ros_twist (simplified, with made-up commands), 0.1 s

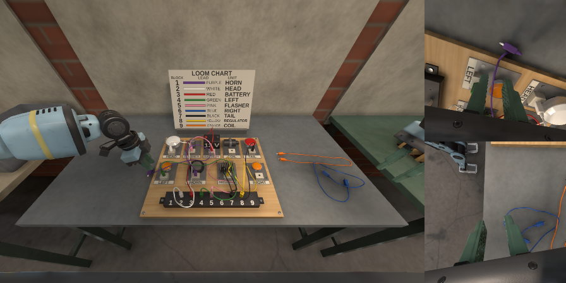R 387 -463 232, -8 28 -96, 96 27 -1, 28. L 518 246 88, 4 -20 -98, 99 13 1, 22. Base. Head 0 45. Camera 182 0 545, 71 0 -70, 0 -100 0

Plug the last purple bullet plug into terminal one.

right_twist: {linear: {x: 0.000, y: 0.000, z: 0.000}, angular: {x: 0.00, y: 0.00, z: 0.00}}
right_gripper: {position: 0.028}
left_twist: {linear: {x: 0.001, y: -0.006, z: -0.033}, angular: {x: -0.01, y: 0.04, z: 0.00}}
left_gripper: {position: 0.022}
cmd_vel: {linear: {x: 0.000, y: 0.000}, angular: {z: 0.00}}
head: {pan: 0.00, tilt: 0.00}
